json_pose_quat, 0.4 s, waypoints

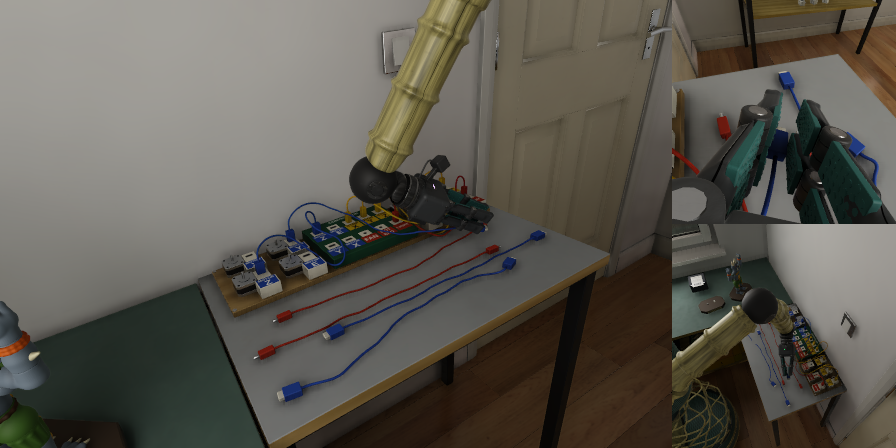R 633 -204 794, -38 -79 -49, -82 53 -21, 16. Base. Camera 182 390 1174, 76 -46 -46, -56 -82 -11
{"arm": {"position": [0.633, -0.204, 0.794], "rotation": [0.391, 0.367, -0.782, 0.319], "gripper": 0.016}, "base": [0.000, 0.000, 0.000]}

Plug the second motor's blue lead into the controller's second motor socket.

{"arm": {"position": [0.650, -0.124, 0.805], "rotation": [0.206, 0.279, -0.889, 0.298], "gripper": 0.000}}
